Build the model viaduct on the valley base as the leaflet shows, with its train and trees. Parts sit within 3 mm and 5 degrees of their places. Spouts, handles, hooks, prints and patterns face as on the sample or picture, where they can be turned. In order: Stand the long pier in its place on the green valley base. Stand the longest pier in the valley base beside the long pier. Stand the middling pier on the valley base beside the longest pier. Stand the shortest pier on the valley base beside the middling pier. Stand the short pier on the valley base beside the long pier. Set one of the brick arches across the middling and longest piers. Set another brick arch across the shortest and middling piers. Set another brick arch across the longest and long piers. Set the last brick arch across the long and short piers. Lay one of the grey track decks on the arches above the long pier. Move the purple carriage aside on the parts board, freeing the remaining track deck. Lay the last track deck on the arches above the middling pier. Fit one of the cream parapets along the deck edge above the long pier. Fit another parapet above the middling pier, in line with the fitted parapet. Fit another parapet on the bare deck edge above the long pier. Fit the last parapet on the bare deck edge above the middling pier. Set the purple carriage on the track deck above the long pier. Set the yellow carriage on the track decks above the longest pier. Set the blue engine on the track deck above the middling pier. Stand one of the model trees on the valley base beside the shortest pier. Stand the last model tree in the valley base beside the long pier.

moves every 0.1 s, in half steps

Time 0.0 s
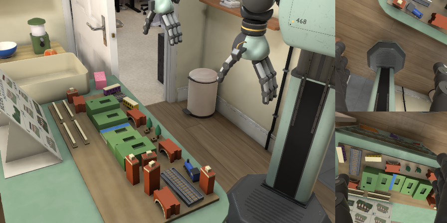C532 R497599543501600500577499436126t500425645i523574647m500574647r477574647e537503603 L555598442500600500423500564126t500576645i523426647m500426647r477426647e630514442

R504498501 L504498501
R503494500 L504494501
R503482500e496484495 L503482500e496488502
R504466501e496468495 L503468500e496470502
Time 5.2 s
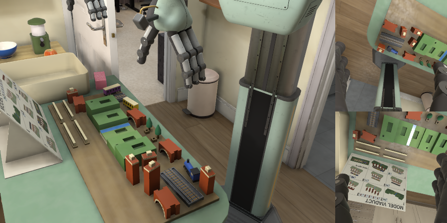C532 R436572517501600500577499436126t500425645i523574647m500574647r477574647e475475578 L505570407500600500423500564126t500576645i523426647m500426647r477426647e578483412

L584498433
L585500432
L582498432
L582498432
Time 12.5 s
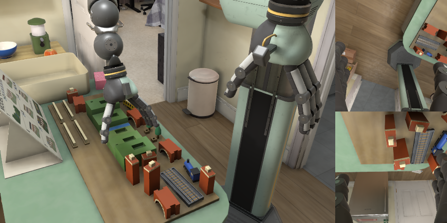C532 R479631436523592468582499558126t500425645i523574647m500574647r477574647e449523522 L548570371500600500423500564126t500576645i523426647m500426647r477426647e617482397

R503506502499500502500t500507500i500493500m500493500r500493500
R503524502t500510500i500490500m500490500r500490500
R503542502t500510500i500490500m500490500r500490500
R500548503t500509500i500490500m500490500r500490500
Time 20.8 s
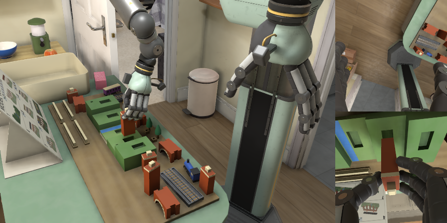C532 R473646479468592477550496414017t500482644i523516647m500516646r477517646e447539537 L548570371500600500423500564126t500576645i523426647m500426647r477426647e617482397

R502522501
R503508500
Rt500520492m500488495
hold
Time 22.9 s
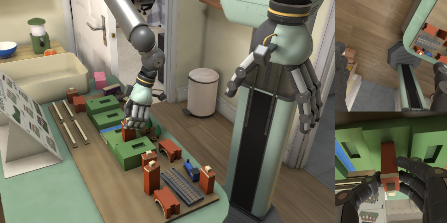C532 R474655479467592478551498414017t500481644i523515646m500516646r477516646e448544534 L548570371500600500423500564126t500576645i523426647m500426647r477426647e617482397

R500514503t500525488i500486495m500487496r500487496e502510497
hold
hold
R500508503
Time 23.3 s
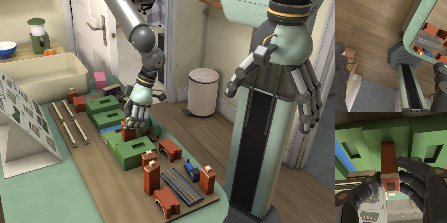C532 R474655479467592478550498413017t500482644i523515646m500516646r477517646e448545534 L548570371500600500423500564126t500576645i523426647m500426647r477426647e617482397

R500502503
R502502501
R502502501
hold
hold
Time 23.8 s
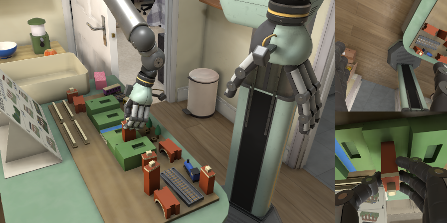C532 R474655479467592478550498413017t500482644i523516646m500516646r477517646e448545534 L548570371500600500423500564126t500576645i523426647m500426647r477426647e617482397

Rt500519492i500489496m500490496r500490496
Rt500507498i500496499m500496499r500496499
Rt500499500i500501500m500501500r500501500
hold
Ri500501500m500501500r500501500
Rt500499500i500501500m500501500r500501500
Rt500497500i500503500m500503500r500503500
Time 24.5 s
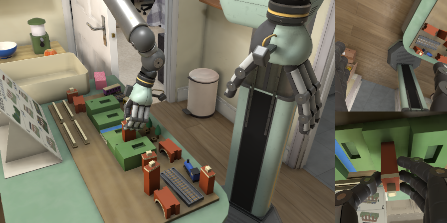C532 R474655479467592479550498413021t500479644i523518647m500518646r477519647e448545534 L548570371500600500423500564126t500576645i523426647m500426647r477426647e617482397

Rt500493500i500509500m500507500r500507500
Rt500493500i500507500r500506500
Rt500496500
hold
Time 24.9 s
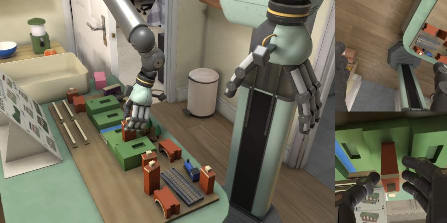C532 R474655479467592479550498413034t500473644i523525647m500525646r477525647e448545534 L548570371500600500423500564126t500576645i523426647m500426647r477426647e617482397

R502490501
R502478501
R502460501
R502446501
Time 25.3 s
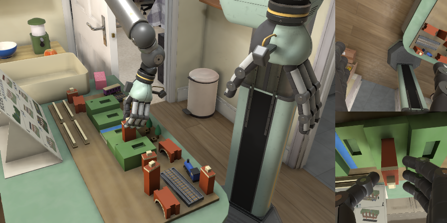C532 R474651479467592479550498413034t500473644i523525647m500525647r477525647e447542534 L548570371500600500423500564126t500576645i523426647m500426647r477426647e617482397

R504442498
R506450492e501470483
R513468473502496501500e502478458
R522484449502492501500e511490436
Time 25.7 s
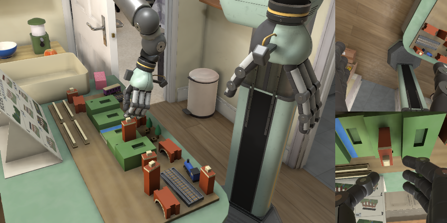C532 R475641476467592478551498414034t500473644i523525647m500525647r477525647e447536531 L548570372500600500423500564126t500576645i523426647m500426647r477426647e617482397

R532494426502490501500e519500416
R540496412502488501500e523502407
R543496407502486501500e529502409
R543496404502484501500e537500412
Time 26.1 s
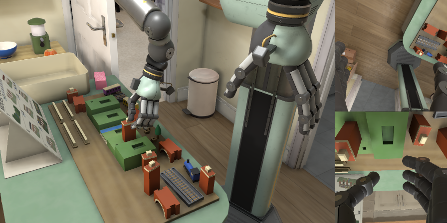C532 R482640458469592477559499419034t500473644i523525647m500525647r477525647e453536512 L548570371500600500423500564126t500576645i523426647m500426647r477426647e617482397

R543498404500484500500
R542500406500486500500
R536502417500488500500
R532502426500488500500
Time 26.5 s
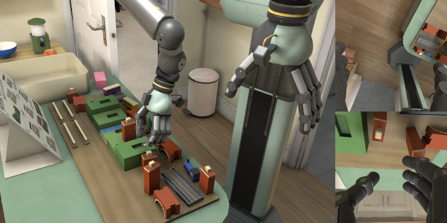C532 R491640437471592474567500426034t500473644i523525647m500525647r477525647e461538496 L548570371500600500423500564126t500576645i523426647m500426647r477426647e617482397

R527502442500490500500
R521504456500492500500
R513504473e516502479
R508504486t500500501e511498486
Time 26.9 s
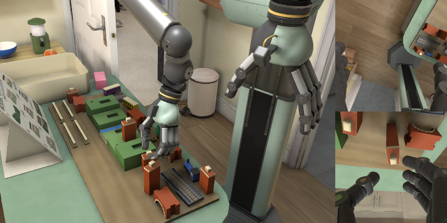C532 R496641426472592473571501430034t500473644i523525647m500525647r477525647e467539489 L548570371500600500423500564126t500576645i523426647m500426647r477426647e617482397

R502502497e504502495
Re500504500
hold
hold
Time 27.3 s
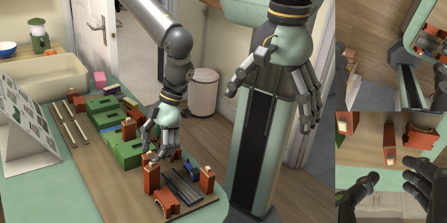C532 R496642426473592473571501430035t500473645i523525647m500525647r477525647e467539488 L548570371500600500423500564126t500576645i523426647m500426647r477426647e617482397

hold
hold
R499504502
R499510502
R499520502
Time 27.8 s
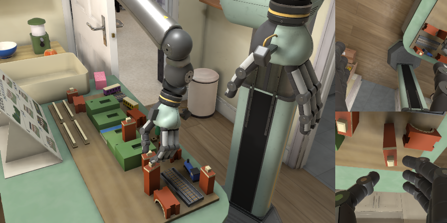C532 R496644425472592473571501430035t500473645i523525647m500525647r477525647e467540488 L548570371500600500423500564126t500576645i523426647m500426647r477426647e617482397

R500528503
R500536503
R500540503
R500538503
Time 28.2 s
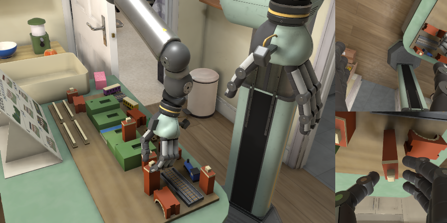C532 R496652425472592473571501430035t500473645i523525647m500525647r477525647e468545488 L548570371500600500423500564126t500576645i523426647m500426647r477426647e617482397

R500530503
R500518503499498502500
R500510503
R500504503
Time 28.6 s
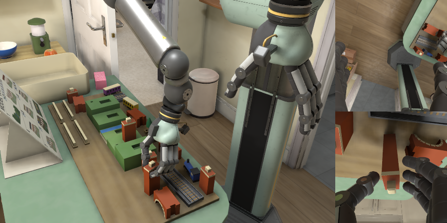C532 R496656425472592473572501430035t500473645i523525647m500525647r477525647e469548488 L548570371500600500423500564126t500576645i523426647m500426647r477426647e617482397

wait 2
Rt500503500i500498500m500498500r500498500
Rt500506500i500495500m500495500r500495500
Ri500495500
Rt500506500i500495500m500495500r500495500
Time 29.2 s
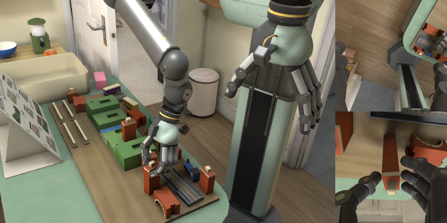C532 R496656425472592472572501430027t500477645i523522647m500522647r477522647e469548488 L548570371500600500423500564126t500576645i523426647m500426647r477426647e617482397

Rt500506500i500495500m500495500r500495500
Rt500506500i500495500m500495500r500495500
Rt500501500i500495500m500495500r500495500
Rt500505498i500497499m500498499r500498499
Rt500515494i500494498m500494498r500494498
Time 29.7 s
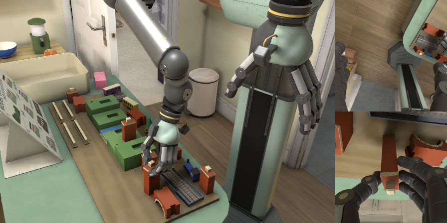C532 R496656425472592472572501430020t500480646i523517647m500517647r477517647e469548488 L548570371500600500423500564126t500576645i523426647m500426647r477426647e617482397

Rt500523489i500490496m500491496r500490496
Rt500524488i500489495m500489495r500489495
Rt500524489i500487495m500488495r500487495
hold
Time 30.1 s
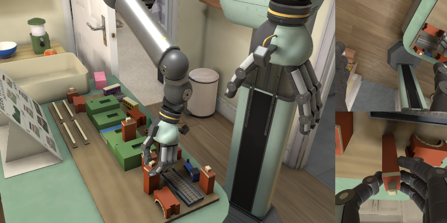C532 R496656425472592473572501430017t500483644i523517647m500518646r477518646e469548488 L548570371500600500423500564126t500576645i523426647m500426647r477426647e617482397

Rt500522490m500487496
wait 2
R500490503
R500480503e500486497
R498464506e494476501
R496448515e486468509
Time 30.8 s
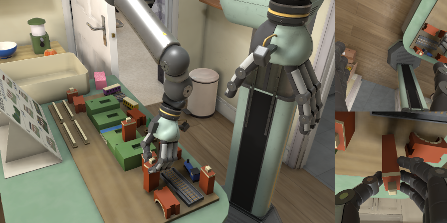C532 R496652426472592473572501430017t500483644i523517647m500518646r477518646e468546488 L548570371500600500423500564126t500576645i523426647m500426647r477426647e617482397

R489432527500502500500e475456519
R484424541498504499500e470448530
R476420557498506499500e462452546
R468424574500508500500e459452557
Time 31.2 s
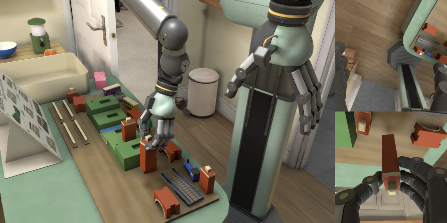C532 R492636434472592472570500428017t500483644i523517647m500518646r477518646e461535495 L548570371500600500423500564126t500576645i523426647m500426647r477426647e617482397

R463436585500510500500e465432559
R461444591500512500500e465432569
R460458595501512498500e464462580
R456466600500512500500e463478595
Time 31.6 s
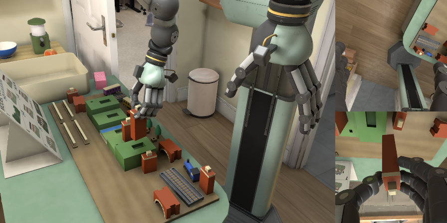C532 R483624453470592474564499423017t500483644i523517647m500518646r477518646e453523511 L548570371500600500423500564126t500576645i523426647m500426647r477426647e617482397

R455478602500510500500e467486603
R455484602500512500500e471496614
R456494600498512499500e479504620
R458502594500510500500
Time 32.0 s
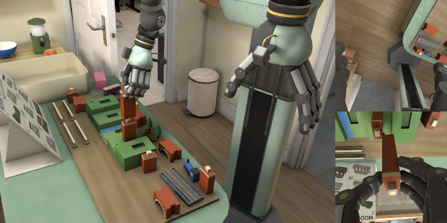C532 R473621475469592476557498418017t500483644i523517647m500518646r477518646e447522536 L548570371500600500423500564126t500576645i523426647m500426647r477426647e617482397

R464520583500510500500
R468542574500510500500
R475564559500506500500
R480578545500504500500
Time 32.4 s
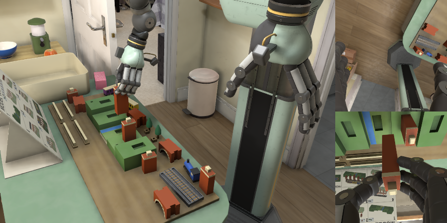C532 R466630490468592478552497415017t500483644i523517647m500518646r477518646e447529558 L548570371500600500423500564126t500576645i523426647m500426647r477426647e617482397

R486576532e511550549
R493566520
R497554510
R501542506
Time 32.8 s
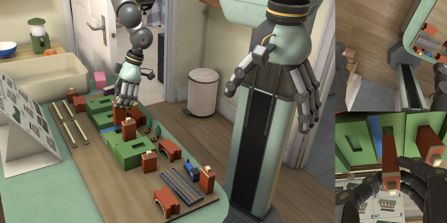C532 R464645495468592478551498414017t500483644i523517647m500518646r477518646e449538565 L548570371500600500423500564126t500576645i523426647m500426647r477426647e617482397

R503528502e503520502
R502516501500502500500e503520502
hold
hold
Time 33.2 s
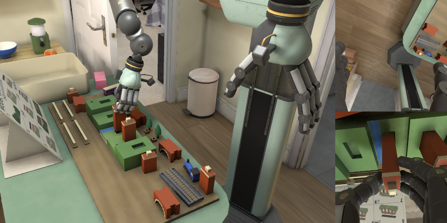C532 R464650496468592479550498414017t500483644i523517647m500518646r477518646e449542566 L548570371500600500423500564126t500576645i523426647m500426647r477426647e617482397

hold
R504498501
hold
R503500500499498502500
R504504498497496500500
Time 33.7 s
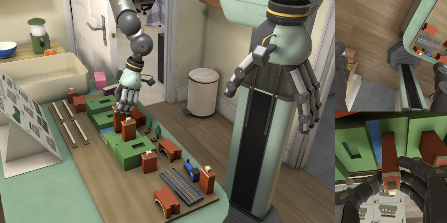C532 R464650495467592478551497414017t500483644i523517647m500518646r477518646e449542566 L548570371500600500423500564126t500576645i523426647m500426647r477426647e617482397

R503506500
R502504501
R503506500
R503506500
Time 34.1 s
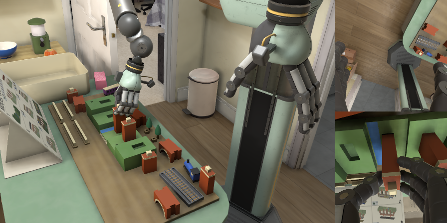C532 R464652495468592477552497415017t500483644i523517647m500518646r477518646e450542567 L548570371500600500423500564126t500576645i523426647m500426647r477426647e617482397

R502504501
R502500501
hold
hold
hold
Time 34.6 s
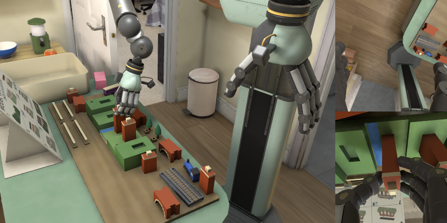C532 R464652495468592477552497415017t500483644i523517647m500518646r477518646e450543567 L548570371500600500423500564126t500576645i523426647m500426647r477426647e617482397

R502508501t500523490i500485495m500485495r500486495
R502518501501500498500t500525489i500484494m500485494r500485495
R502522501t500525488r500485494
R503522502500498500500i500485494m500485494
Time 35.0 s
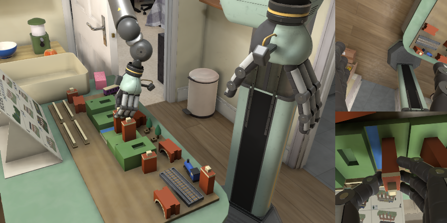C532 R464655495468592477552497415017t500483644i523517646m500517646r477517646e450544566 L548570371500600500423500564126t500576645i523426647m500426647r477426647e617482397

R503516502
Rt500527487i500486495m500486495r500486495
R500514503
hold
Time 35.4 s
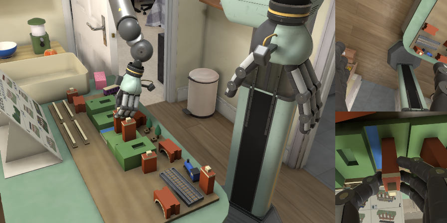C532 R464655495468592477552496415016t500483644i523517646m500517646r477517646e450544566 L548570371500600500423500564126t500576645i523426647m500426647r477426647e617482397

hold
R500508503
R500502503
hold
R502502501
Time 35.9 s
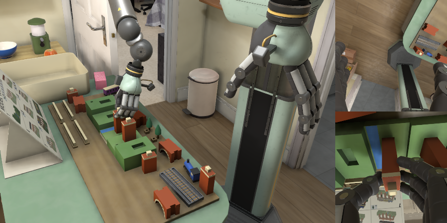C532 R464655495469592477552496415017t500483644i523517646m500517646r477517646e450544566 L548570371500600500423500564126t500576645i523426647m500426647r477426647e617482397

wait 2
Rt500520491i500489496m500489496r500489496
Rt500507498i500496499m500496499r500496499
Rt500499500i500501500m500501500r500501500
hold
Ri500501500m500501500r500501500
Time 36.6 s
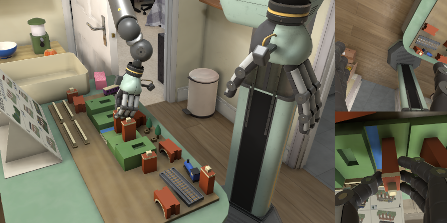C532 R464655495469592477552496415021t500481645i523519647m500519646r477519646e450544566 L548570371500600500423500564126t500576645i523426647m500426647r477426647e617482397

Rt500499500i500501500m500501500r500501500
Rt500498500i500503500m500503500r500503500
Rt500493500i500507500m500507500r500507500
Rt500492500i500506500m500506500r500506500
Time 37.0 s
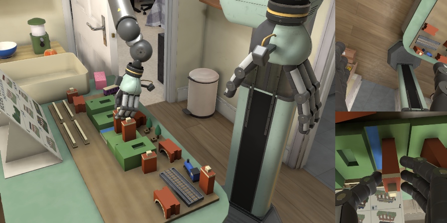C532 R464655495469592477552497415028t500477645i523523647m500523646r477523647e450544566 L548570371500600500423500564126t500576645i523426647m500426647r477426647e617482397

Rt500494500i500504500m500504500r500503500
Rt500497500m500501500r500501500
hold
R502498501
R502490501
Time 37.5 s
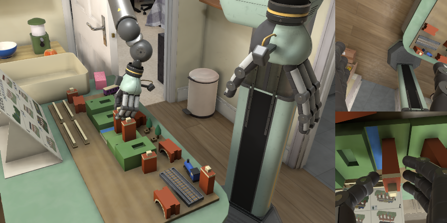C532 R464655495469592477552497415035t500473645i523526647m500525647r477525647e450544566 L548570371500600500423500564126t500576645i523426647m500426647r477426647e617482397

R502478501
R502458501
R504444501
R506444499
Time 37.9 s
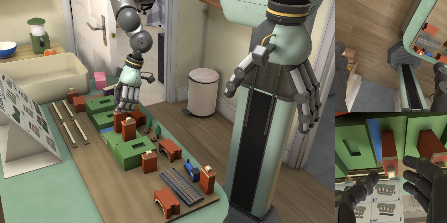C532 R464646495469592477553496415035t500473645i523526647m500525647r477525647e450541569 L548570371500600500423500564126t500576645i523426647m500426647r477426647e617482397

R510452493500498500500e494476485
R524470478500490500500e492486464
R537486465502480501500
R548494456502472501500
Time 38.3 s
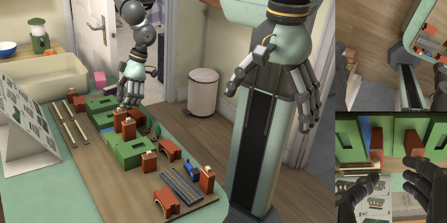C532 R470640490471592474561497421035t500473645i523526647m500525647r477525647e448538564 L548570371500600500423500564126t500576645i523426647m500426647r477426647e617482397

R557496448502466501500
R560496448500464500500
R560496448500462500500
R560498445500462500500e498502430
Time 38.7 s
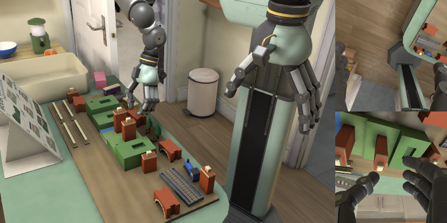C532 R483640478479592467580497441035t500473645i523526647m500525647r477525647e447541551 L548570371500600500423500564126t500576645i523426647m500426647r477426647e617482397

R559500447500464500500
R559498447500464500500
R559498447500462500500
R560500445499462502500
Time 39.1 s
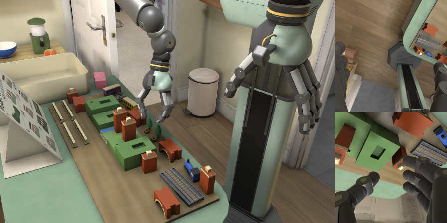C532 R495640466489592463594498465035t500473645i523526647m500525647r477525647e447542536 L548570371500600500423500564126t500576645i523426647m500426647r477426647e617482397

R559500447499462502500
R559500447500462500500e515500434
R559502447500464500500
R559504447499464502500
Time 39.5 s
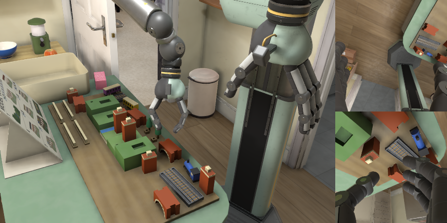C532 R508641454498592461600498492035t500473645i523526647m500525647r477525647e450543522 L548570371500600500423500564126t500576645i523426647m500426647r477426647e617482397

R559504447499462502500
R559504447500462500500
R557504448500464500500
R559506447500462500500e530500437
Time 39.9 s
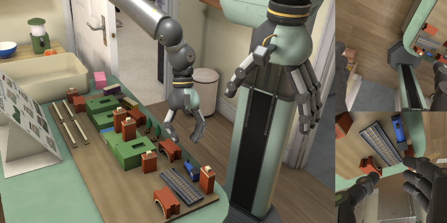C532 R521642442509592462598499521035t500473645i523526647m500525647r477525647e455545509 L548570371500600500423500564126t500576645i523426647m500426647r477426647e617482397

R556508447499464502500
R552510452499466502500
R547512458500470500500
R538512466500478500500
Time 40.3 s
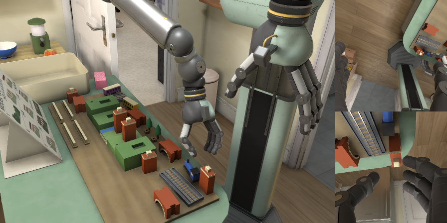C532 R531645431517592465590500543035t500473645i523526647m500525647r477525647e462546497 L548570371500600500423500564126t500576645i523426647m500426647r477426647e617482397

R529512475498484499500
R519512485
R510510493
R503506500499500502500
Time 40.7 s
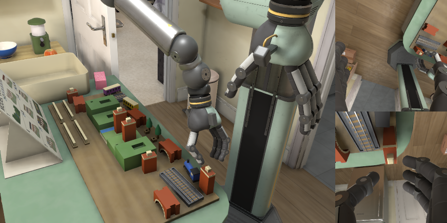C532 R535648428519592466588499548035t500473645i523526647m500525647r477525647e465548493 L548570371500600500423500564126t500576645i523426647m500426647r477426647e617482397

hold
R500498503500500500500
R500498503
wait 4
R498498503
hold
